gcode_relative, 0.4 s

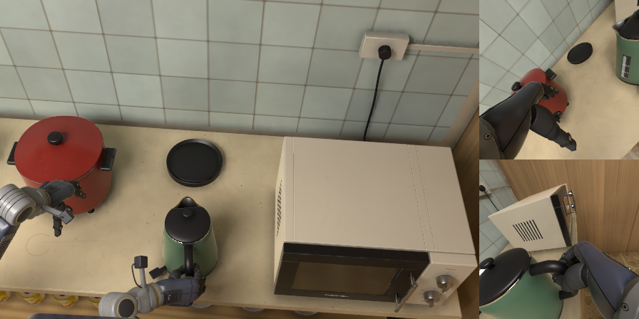R 406 -111 145, 79 -14 -59, -17 -99 1, 0, tips 14 38 124, 20 50 124, 4 51 124, -13 62 122, -28 55 110. L 503 210 217, 0 -1 -100, -96 27 0, 96, tips 15 12 123, 21 -106 124, 4 -106 125, -13 -107 122, -28 -104 102. Camera -155 -216 1380, 60 0 -80, 6 -100 4

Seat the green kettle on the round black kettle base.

T1 G91 G1 X17.7 Y-46.7 Z0.4 A-0.8 B-3.3 C-3.0 S0.3
T1 M100 (thumb) 0.9 0.5 -0.7
T1 M100 (index) 0.2 0.9 0.7
T1 M100 (little) -0.5 1.0 -0.1
T2 G91 G1 X0.2 Y-0.1 Z0.0
